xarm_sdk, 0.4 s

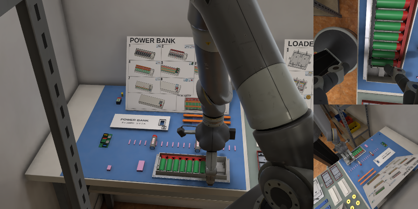R 408 -134 56, -4 5 -100, 70 -71 -6, 76, tips 0 -47 174, 30 123 158, 0 52 180, -30 125 157. Base. Camera -150 449 860, 67 -47 -57, -60 -79 -5
arm.set_servo_cartesian([408.3, -134.4, 56.1, -176.4, -0.1, 44.3])
arm.set_gripper_position(424)
arm.move_thumb(0.0, -47.4, 174.3)
arm.move_index(30.3, 123.5, 158.2)
arm.move_middle(0.0, 51.8, 180.2)
arm.move_ring(-30.3, 124.8, 156.6)
base.move(0.0, 0.0, 0.0)

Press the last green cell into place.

arm.set_servo_cartesian([410.0, -132.2, 36.9, -176.1, 0.0, 44.4])
arm.set_gripper_position(390)
arm.move_thumb(0.0, -47.6, 174.2)
arm.move_index(30.3, 125.0, 157.4)
arm.move_middle(0.0, 46.0, 176.6)
arm.move_ring(-30.3, 124.6, 157.2)
